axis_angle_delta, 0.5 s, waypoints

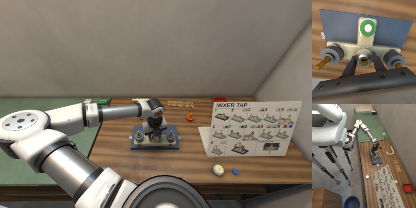R 571 86 875, 0 0 -100, 51 -86 0, 45. Base. Head 11 45. Camera 250 16 1446, 70 14 -70, 20 -98 0

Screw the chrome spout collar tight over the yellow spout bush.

position: 0.0 0.0 0.0; rotation: 0.00 0.00 -1.00 29.8; gripper: 3.6
head: 0.1 0.0
